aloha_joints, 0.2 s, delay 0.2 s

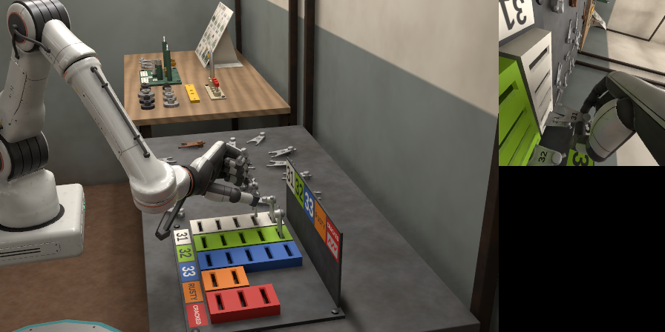R joints 51 23 116 -68 -95 0, 598 -235 107, 93 -1 -37, 6 99 14, 7, tips 25 45 154, 25 84 156, 9 64 89, -15 61 80, -31 60 72. Torso joints 391. Base. Camera 311 -1409 665, 20 90 -38, 97 -23 -2
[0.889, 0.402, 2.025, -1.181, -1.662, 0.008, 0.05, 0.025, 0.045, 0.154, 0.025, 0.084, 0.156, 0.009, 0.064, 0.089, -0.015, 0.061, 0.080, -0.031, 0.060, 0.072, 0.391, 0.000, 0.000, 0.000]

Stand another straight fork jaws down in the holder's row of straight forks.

[0.888, 0.414, 2.018, -1.196, -1.654, 0.000, 0.00, 0.026, 0.057, 0.150, 0.027, 0.073, 0.151, 0.009, 0.064, 0.088, -0.015, 0.061, 0.079, -0.030, 0.059, 0.073, 0.391, 0.000, 0.000, 0.000]
